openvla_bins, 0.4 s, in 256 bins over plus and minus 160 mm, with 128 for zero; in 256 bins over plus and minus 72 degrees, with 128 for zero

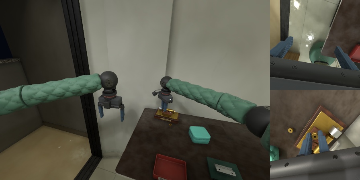R 217 141 913, 0 92 39, -40 -36 84, 17. L -125 145 659, 0 92 40, 96 11 -26, 110. Camera 1329, 0 -92 -40

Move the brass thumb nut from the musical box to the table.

127 126 127 128 127 128 1 128 128 128 128 128 128 255
